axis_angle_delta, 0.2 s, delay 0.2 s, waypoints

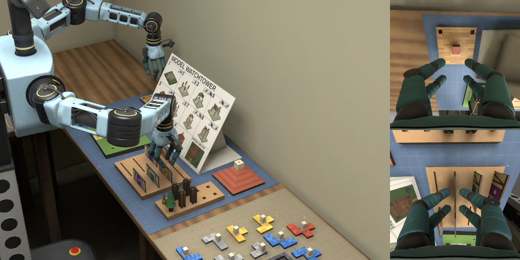R 422 -252 87, 0 0 -100, -99 -12 0, 15, tips 19 -16 131, 19 16 131, -19 16 131, -19 -16 131. L 580 253 143, 0 0 -100, 13 -99 0, 34, tips 19 25 131, 19 -25 131, -19 -25 131, -19 25 131. Base. Camera -178 -1845 1305, 34 77 -54, 91 -41 0

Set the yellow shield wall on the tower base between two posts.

right position: 0.0 0.0 -2.9; rotation: -0.82 -0.55 -0.17 0.4; gripper: 1.3; thumb: 0.0 0.3 0.0; index: 0.0 -0.2 0.0; middle: 0.0 -0.2 0.0; ring: 0.0 0.3 0.0
left position: 0.0 0.1 0.0; gripper: 3.4; thumb: 0.0 0.0 0.0; index: 0.0 0.0 0.0; middle: 0.0 0.0 0.0; ring: 0.0 0.0 0.0
base: 0.0 0.0 0.0
